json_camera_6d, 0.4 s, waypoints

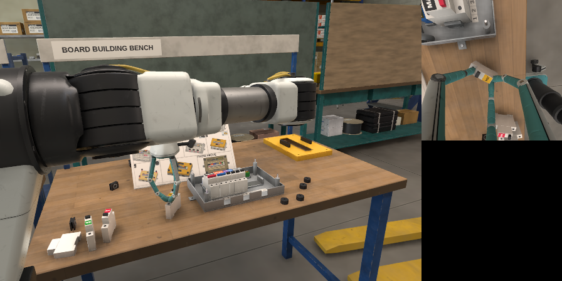R -129 178 873, 3 95 31, -27 30 -91, 28, tips 0 -50 201, 5 2 200, -6 2 200. Base. Camera 497, -3 -95 -30
{"arm": {"position": [-0.129, 0.178, 0.873], "rotation": [0.961, 0.056, -0.270, -0.274, 0.302, -0.913], "gripper": 0.028, "thumb": [0.000, -0.050, 0.201], "index": [0.005, 0.002, 0.200], "middle": [-0.006, 0.002, 0.200]}, "base": [0.000, 0.000, 0.000]}

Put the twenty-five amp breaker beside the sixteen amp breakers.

{"arm": {"position": [-0.125, 0.152, 0.870], "rotation": [0.939, 0.077, -0.335, -0.342, 0.297, -0.892], "gripper": 0.033, "thumb": [0.000, -0.018, 0.196], "index": [-0.011, -0.023, 0.188], "middle": [0.011, -0.023, 0.187]}, "base": [0.000, -0.001, 0.000]}
